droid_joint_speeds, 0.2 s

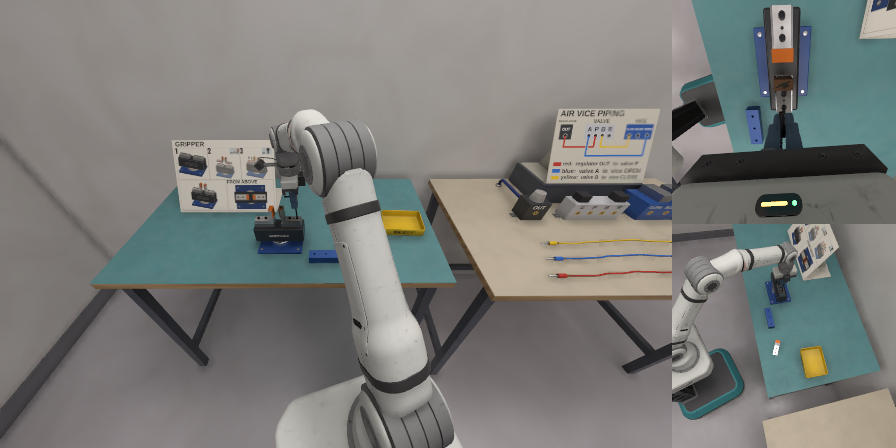R joints -7 35 77 0 68 110, 673 72 181, 0 -1 -100, 98 -22 0, 4. Torso joints 490. Base. Head -17 41. Camera 4 126 669, 72 -21 -66, -29 -96 0

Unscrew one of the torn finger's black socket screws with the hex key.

[0.00, -0.02, 0.04, 0.01, -0.04, -1.93, 1.00, 0.000, 0.000, 0.000, 0.00, 0.00, 0.00]
